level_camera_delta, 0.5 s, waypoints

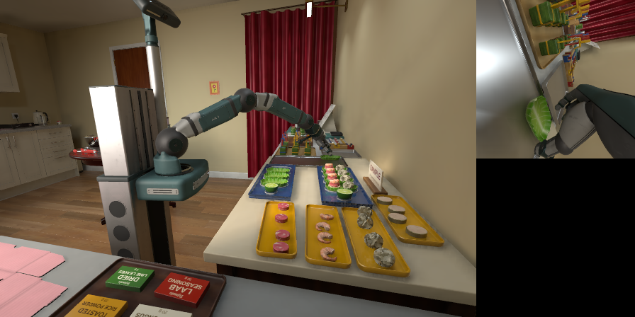R 477 269 1214, 58 78 -23, 37 0 93, 48, tips 15 4 125, 15 90 126, 6 43 74. Base. Camera 314, -1 23 97, 100 4 0

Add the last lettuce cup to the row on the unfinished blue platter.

R499515499500500500496t500501500i500499500m500501500
